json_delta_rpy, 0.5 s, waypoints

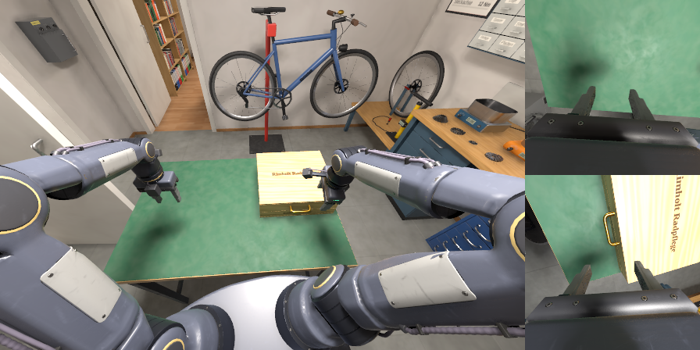R 354 -297 1086, 20 -3 -98, 95 -25 21, 74. L 467 240 1073, 0 1 -100, -15 -99 -1, 58. Base. Head -12 48. Camera 49 -16 1598, 65 -14 -74, -21 -98 0

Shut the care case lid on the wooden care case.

{"right": {"position": {"x": -4.5, "y": -22.8, "z": 36.3}, "rotation": {"roll": 1.6, "pitch": 5.9, "yaw": -3.6}, "grip": 1.00}, "left": {"position": {"x": 0.0, "y": -0.2, "z": 0.1}}, "base": {"forward": 0.0, "left": 0.1, "turn_left": 0.0}}
